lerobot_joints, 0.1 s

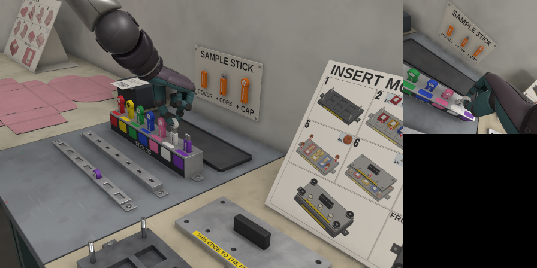R joints -10 47 -29 104 -65 -22 72, 603 -83 115, 5 0 -100, 100 -6 5, 0, tips 16 37 124, 16 56 125, 7 45 63, -10 43 56, -22 42 51. Torso joints 737. Base. Camera 145 -735 447, 58 70 -42, 78 -63 1
{"j1.pos": -10.3, "j2.pos": 46.6, "j3.pos": -29.0, "j4.pos": 104.5, "j5.pos": -65.3, "j6.pos": -22.4, "j7.pos": 71.9, "grip.pos": 0, "thumb_x.pos": 15.5, "thumb_y.pos": 36.8, "thumb_z.pos": 123.7, "index_x.pos": 16.4, "index_y.pos": 56.4, "index_z.pos": 125.3, "middle_x.pos": 6.5, "middle_y.pos": 45.3, "middle_z.pos": 62.9, "ring_x.pos": -10.2, "ring_y.pos": 43.0, "ring_z.pos": 56.0, "little_x.pos": -21.9, "little_y.pos": 42.1, "little_z.pos": 51.2, "t1.pos": 737.0, "forward.pos": 0.0, "left.pos": 0.0, "turn_left.pos": 0.0}

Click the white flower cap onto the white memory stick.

{"j1.pos": -11.0, "j2.pos": 47.5, "j3.pos": -29.8, "j4.pos": 104.7, "j5.pos": -62.4, "j6.pos": -23.5, "j7.pos": 69.4, "grip.pos": 0, "thumb_x.pos": 17.0, "thumb_y.pos": 47.6, "thumb_z.pos": 120.0, "index_x.pos": 17.9, "index_y.pos": 46.1, "index_z.pos": 121.6, "middle_x.pos": 6.5, "middle_y.pos": 45.2, "middle_z.pos": 62.7, "ring_x.pos": -10.3, "ring_y.pos": 43.3, "ring_z.pos": 55.8, "little_x.pos": -21.5, "little_y.pos": 42.1, "little_z.pos": 51.3, "t1.pos": 737.0, "forward.pos": 0.0, "left.pos": -0.1, "turn_left.pos": 0.0}
